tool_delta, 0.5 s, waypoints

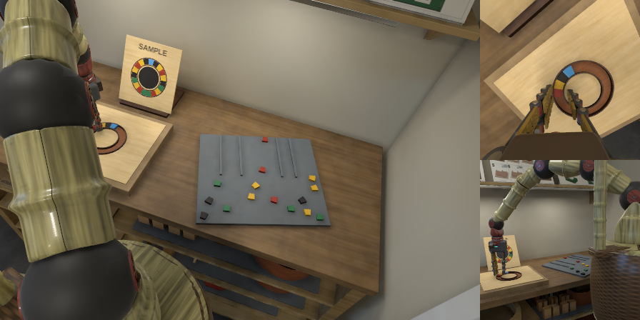R -401 823 809, 0 100 -1, 64 0 -77, 32. Base. Camera 1768, 9 76 64, 99 -11 0

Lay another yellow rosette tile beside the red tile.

R562620491501500439500 B500500500
